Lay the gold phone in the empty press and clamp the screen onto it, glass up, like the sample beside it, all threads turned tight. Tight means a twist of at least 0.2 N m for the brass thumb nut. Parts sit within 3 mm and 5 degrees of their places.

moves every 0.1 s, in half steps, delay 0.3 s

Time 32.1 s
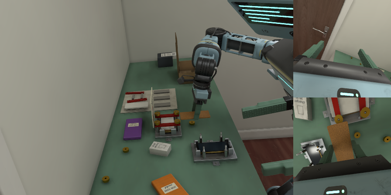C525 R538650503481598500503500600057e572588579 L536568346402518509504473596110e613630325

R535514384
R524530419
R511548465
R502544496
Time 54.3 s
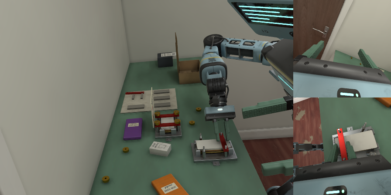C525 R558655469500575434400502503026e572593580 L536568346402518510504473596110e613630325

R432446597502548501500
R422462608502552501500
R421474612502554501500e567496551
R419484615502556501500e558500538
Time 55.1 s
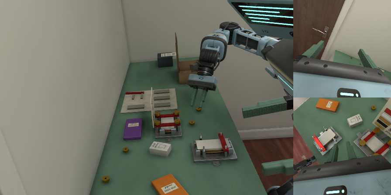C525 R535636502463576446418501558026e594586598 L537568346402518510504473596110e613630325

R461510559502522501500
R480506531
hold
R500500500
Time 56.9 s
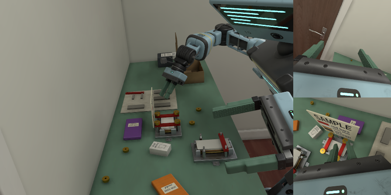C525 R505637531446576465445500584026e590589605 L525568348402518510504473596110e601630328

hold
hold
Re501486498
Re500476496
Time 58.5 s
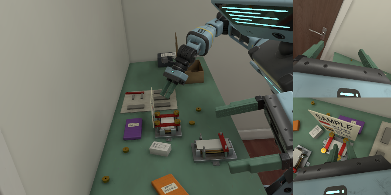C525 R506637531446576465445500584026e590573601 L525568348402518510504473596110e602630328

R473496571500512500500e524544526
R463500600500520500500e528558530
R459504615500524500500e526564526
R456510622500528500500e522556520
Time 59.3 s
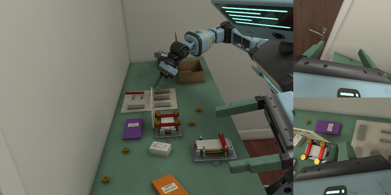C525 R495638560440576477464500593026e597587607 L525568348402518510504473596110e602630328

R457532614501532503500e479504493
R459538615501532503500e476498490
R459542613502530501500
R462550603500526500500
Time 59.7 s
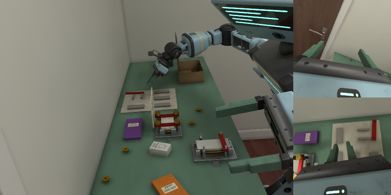C525 R485643586436576491487501599026e596591608 L525568348402518510504473596110e602630328

R465554591499524502500
R474550569501518503500
R483540543502512501500
R489522519
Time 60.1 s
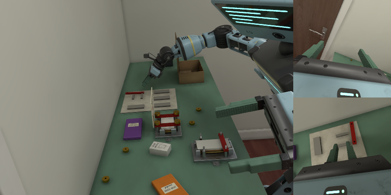C525 R477653610435576505508501600026e589592605 L525568348402518510504473596110e602630328

hold
hold
R501500498
R497502501
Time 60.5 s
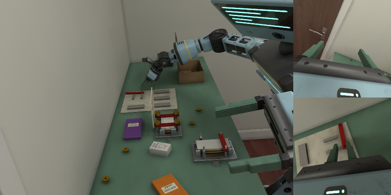C525 R474661618436576510516500599026e583596602 L525568348402518510504473596110e602630328

R474514509499498502500
R455526513499494502500
R463536510
R481534505
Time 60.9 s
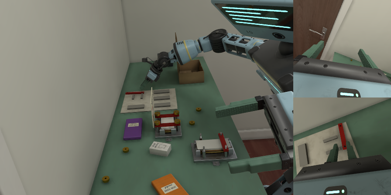C525 R474661618435576510515500599026e583596602 L525568348402518510504473596110e602630328

R492522503
R496510500502500501486
R498504499
R500502500500500500500
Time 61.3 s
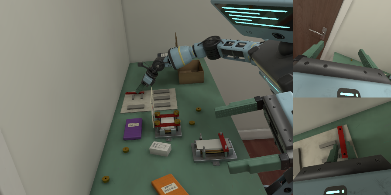C525 R467668620435575508513501599026e575603596 L525568348402518510504473596110e602630328

hold
hold
hold
R500474500
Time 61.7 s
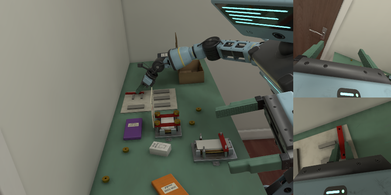C525 R466669620434575508513500599017e574604596 L525568348402518510504473596110e602630328

R506446496
R526442474500492500500
R552460451500484500500
R570470430500478500500
R578472410498472499500e587480545
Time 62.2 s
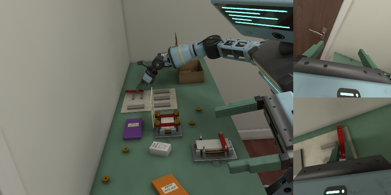C525 R467663620434575509513500599017e575601597 L525568348402518510504473596110e602630328

R581474394498466499500e582492538
R583478385498464499500e574502530
R580482382500462500500e562508523
R576482380500460500500e550508515
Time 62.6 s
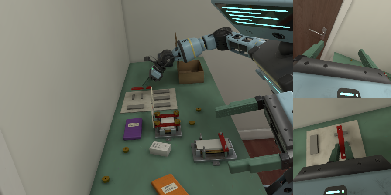C525 R480655606434575499498500600017e592595606 L525568348402518510504473596110e602630328

R575486378498458499500e538508512
R571486376498458499500
R569488375499458497500
R570490374501456498500
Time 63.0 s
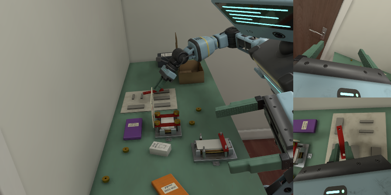C525 R497651581437575481471500596017e606596611 L525568348402518510504473596110e602631328

R570492374500456500500
R568492373498456499500e480488496 Le501500498
R567492372498456499500
R562492372500456500500
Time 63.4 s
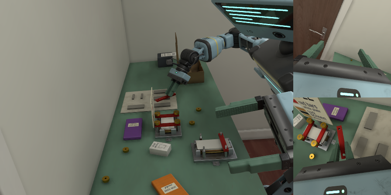C525 R513648554446576463443500582017e610597612 L525568348402518510504473596110e602631328

R563494370501458498500
R561496370499458497500e423472471
R558496372498460499500e415466461
R555496369500460500500e402466449
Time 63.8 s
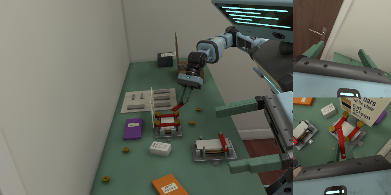C525 R527646527461575447420501560017e603594610 L525568348402518510504473596110e602630328

R550498369500464500500e393468430
R544500369500466500500e391472415
R522500379498466499500e399478406
R487506399498470499500
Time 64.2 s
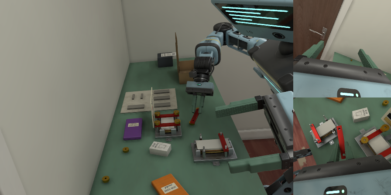C525 R540645500479576438406501534017e585587602 L525568348402518509504473596110e602630328

R465514435500476500500
R463522480500486500500
R473520508497494501500
R487510510
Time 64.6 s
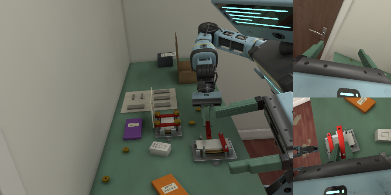C525 R544646474495576435400502510017e563583583 L525568348402518509504473596110e602630328

hold
hold
hold
hold
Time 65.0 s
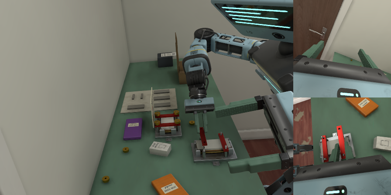C525 R539650472500575434400502503017e559588580 L525568348402518510504473596110e602630328

R498510504
R498520506497500501500
R498520504
R501516503
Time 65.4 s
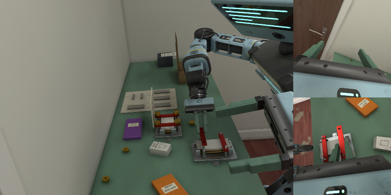C525 R538650472499575434400502503017e559588580 L525568348402518510504473596110e602630328

R500520500
R500526500
R500522500
R500514500
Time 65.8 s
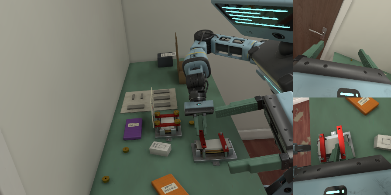C525 R538653473499574433400501503017e560590581 L525568348402518510504473596110e602630328

R500510500
R500508500
hold
hold
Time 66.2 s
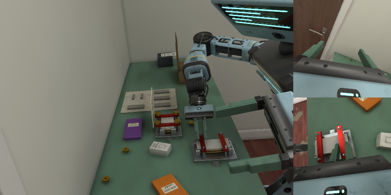C525 R538658473499574433400501503017e559593581 L525568348402518510504473596110e602630328

R502502501502500501510
R502502501502500501509
R500500500
hold
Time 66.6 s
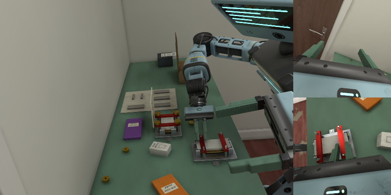C525 R538658473499574433400501503017e559593580 L525568348402518510504473596110e602630328

hold
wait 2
Le484506506
Le471510511
Le468510512
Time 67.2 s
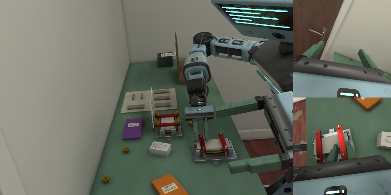C525 R538659473499575433400501503026e559593580 L525568348402518510504473596110e602630328

R500488500e501490498 L481502509503502497460
R500464500e506478507 L449502526511504494460
R499442502498504499500e511466509 L421506542517506490460e482462490
R498426506500514500500 L403516552519510486460
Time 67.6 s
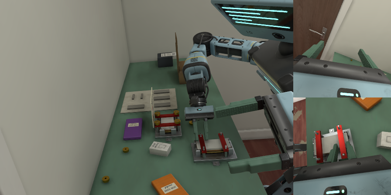C525 R538659473499575434400501503026e559593580 L524568348402518510505473596110e597632330

R494410513500524500500 L399520556519512486461
R496406524501532498500 L399530561519512486500e453468508
R491402540500538500500 L403532567517512486500e424490528
R489404561500542500500 L403534578513514484500e413494541
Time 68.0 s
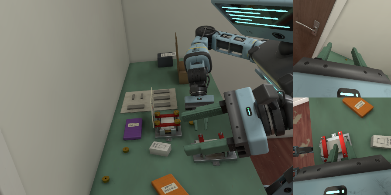C525 R538645474494575434400501510026e561585582 L507570358405525518507461592056e594625328

R488410578500546500500e573474553 L404536589512516483500e409494548
R487424595501548498500e574508561 L412538597510516482500e409500559
R487440606501548498500e570532559 L420540603507516483500
R485456615501546498500e571544557 L429538609504516486500
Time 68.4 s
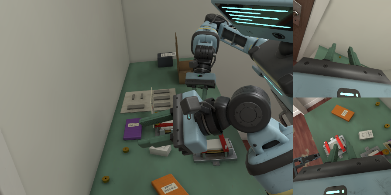C525 R536625484476575439408501538026e572574589 L486577373411534530510450586039e580620333

R485470620503544499500 L436540612500516485500
R488484619503540499500 L444542618497516486500
R488494608502534501500 L453540617497516488500
R491502586500526500500 L462544619494518489500
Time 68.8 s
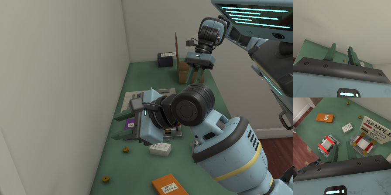C525 R532612511455576454429501571026e593581604 L468587398421544543514445582039e558620351

R494508559501518498500 L468546619491518492500
R496506529 L476550620486518492500
L483554619485516494500
L490558618483518495500
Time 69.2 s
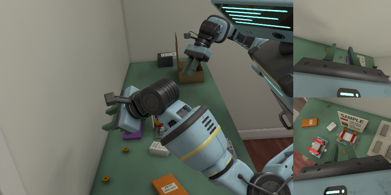C525 R531611528447576463444501583026e603586609 L460595421430552550519446582039e549619363

L495566616480518496500
R500500500 L502570610479518498500
L509580604476518500500
L511588594474518504500
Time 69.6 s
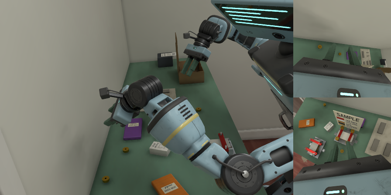C525 R530612530446577465446500584026e605588610 L457607446440561551528456585039e542618378

L515598585473518506500
L518608569473516506500
L519614556473514508500
L519618541474514509500
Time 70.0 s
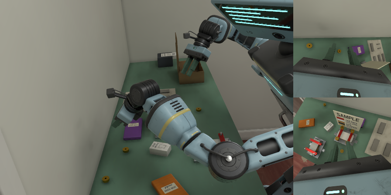C525 R530612530446577465446500584026e605588610 L459625468445570547540472588039e539620393

L517612527476512509500
L513592515483508508500
L508562506489504504500
L504530500495502502500
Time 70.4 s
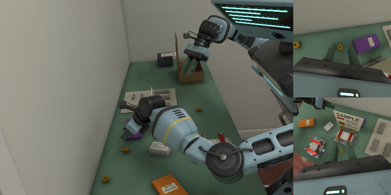C525 R530612530446577465446500584026e605588610 L463649479446575538550492586039e541627400

L502508501
hold
L500500500
L496502500
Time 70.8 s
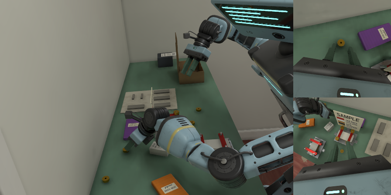C525 R530612530446577465446500584026e605588610 L464661480444575534553500585039e543632402

L483506504500496500500
L470512509500492500500
L471522511
L478528510
L489524506
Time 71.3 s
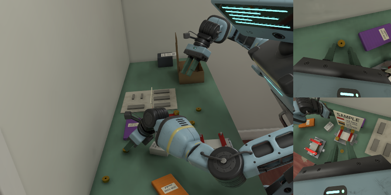C525 R530612530446577465446500584026e605588610 L463662481444575534552500586039e543632403

L496512505500500500482
hold
hold
hold
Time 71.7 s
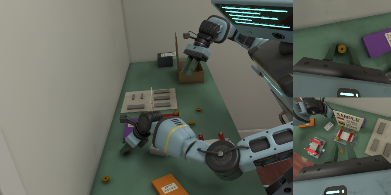C525 R530612530446577465446500584026e605588610 L458666483443575533550500587039e543632409

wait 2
L498476499
L503452499
L527436499500508500500
L557436494500516500500
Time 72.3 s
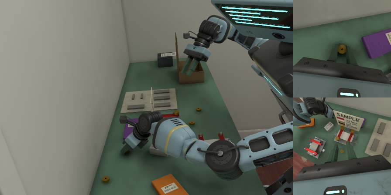C525 R530612530446577465446500584026e605588610 L458667483443576532550500587025e542631410

L588444493502524501500e507514433
L612458492501528498500e514524428
L626472491501532498500
L630478491500534500500
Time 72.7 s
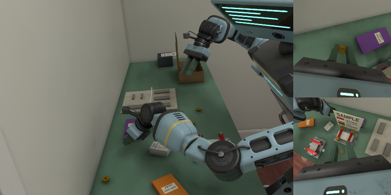C525 R530612530446577465446500584026e605588610 L464655483445575535555501584025e541629404

L631486489500534500500
L630490491501534498500
L632494492501534498500
L633498490501534498500
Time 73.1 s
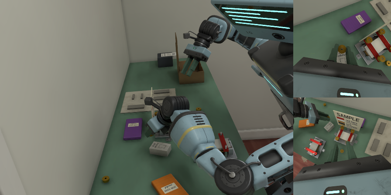C525 R530612530446577465446500584026e605588610 L490648480454575547572501570025e545634388

L629502489499532497500
L620506491499528497500
L596508494500520500500
L568508495500514500500
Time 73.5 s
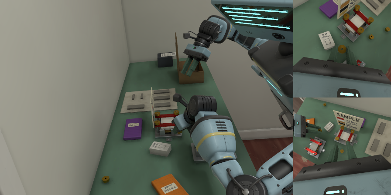C525 R530612530446577465446500584026e605588610 L518646478467575557587500550025e550638378

L537504496
hold
L502502501
hold
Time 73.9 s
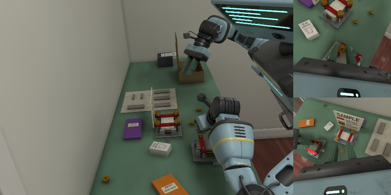C525 R530612530446577465446500584026e605588610 L538648476476575561593501536025e553641373

L498500504
L488504517
L480508531
L480510531
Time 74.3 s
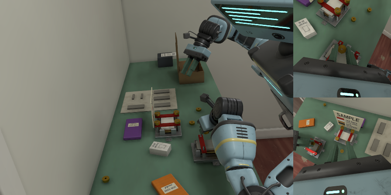C525 R530612530446577465446500584026e605588610 L540648475477575561594500535025e554641372

L487510520
L494510508
L499512502
L500514500
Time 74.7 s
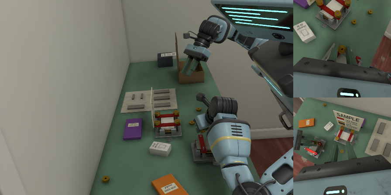C525 R530612530446577465446500584026e605588610 L537650480477576561594500535025e552642377

L500514500
L500514500
L500514500
hold
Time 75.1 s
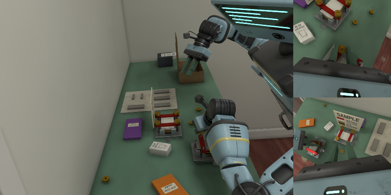C525 R530612530446577465446500584026e605588610 L536652482477575561594500535025e553643378

L500504500
hold
hold
L500500500500500500500
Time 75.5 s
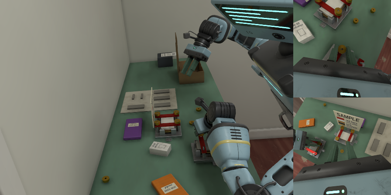C525 R530612530446577465446500584026e605588610 L536654482477575562594500535025e554644377

hold
hold
hold
L500500500500500500511
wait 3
L500502500492496494500
L500506500468484484500
